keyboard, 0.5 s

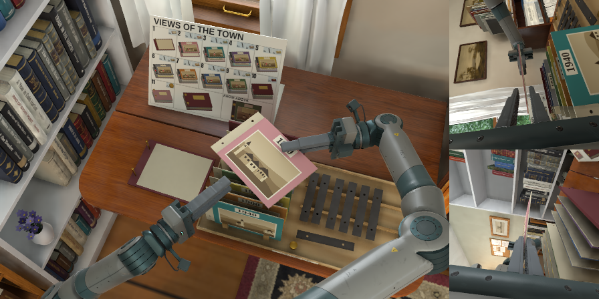R 107 1045 594, -99 2 -16, 1 100 2, 5. L -47 1046 495, 75 0 66, 0 100 0, 24. Base. Camera 1305, -4 87 49, 100 4 0

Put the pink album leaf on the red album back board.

R> f1 x5 L> d3 w3
